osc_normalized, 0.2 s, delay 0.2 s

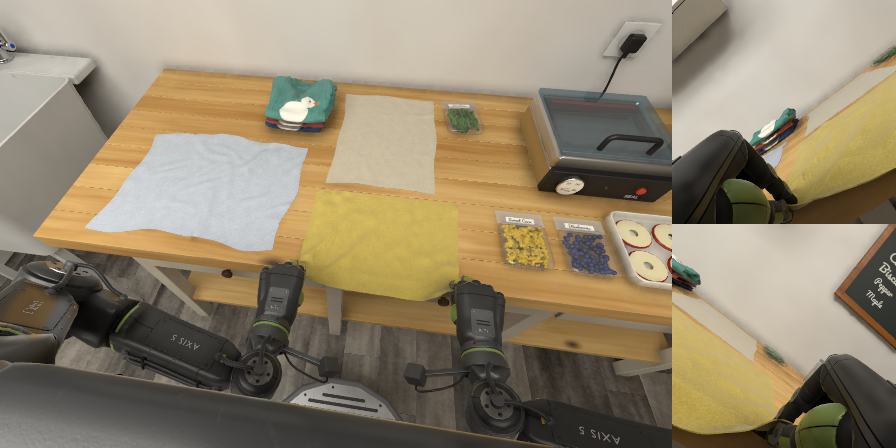R 361 -180 859, 65 -1 -76, 76 0 65, 0, tips 15 42 126, 17 52 126, 6 44 65, -10 41 58, -21 40 53. L 355 116 849, 64 -1 -77, -77 0 -64, 0, tips 8 -45 124, 17 -52 126, 6 -46 64, -10 -43 56, -22 -42 51. Base. Head 8 56. Camera 104 10 1427, 55 8 -83, 14 -99 0

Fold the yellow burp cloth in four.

[0.000, 0.002, 0.007, -0.001, 0.007, 0.000, 1.00, 0.000, 0.000, 0.000, 0.000, 0.000, 0.000, 0.000, 0.000, 0.000, -0.003, 0.010, -0.003, 0.000, 0.000, 0.000, 0.003, -0.001, 0.011, 0.000, 0.000, 0.000, 1.00, 0.000, 0.000, 0.000, 0.000, 0.000, 0.000, 0.000, 0.000, 0.000, 0.000, 0.000, 0.000, 0.000, 0.000, 0.000, 0.000, 0.000, 0.000, 0.000, 0.000]
